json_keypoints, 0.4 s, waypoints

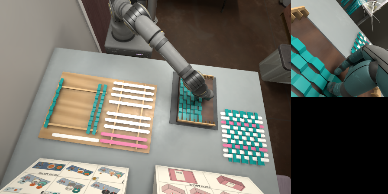R 453 453 42, 0 0 -100, 3 100 0, 8, tips 12 25 104, 13 56 106, 5 37 60. Base. Camera 708 170 690, -33 1 -94, -10 99 5
{"arm": {"points": [452.8, 452.1, 162.2, 452.7, 438.7, 42.2, 453.7, 466.7, 42.3], "thumb": [11.7, 25.4, 103.9], "index": [12.9, 55.5, 105.6], "middle": [5.0, 36.7, 60.3]}, "base": [0.0, 0.0, 0.000]}

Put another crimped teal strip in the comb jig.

{"arm": {"points": [456.3, 434.3, 187.6, 456.1, 419.3, 67.5, 457.2, 450.4, 67.7], "thumb": [12.7, 23.0, 104.7], "index": [12.9, 55.4, 104.6], "middle": [4.9, 36.6, 61.3]}, "base": [0.1, -0.1, 0.000]}
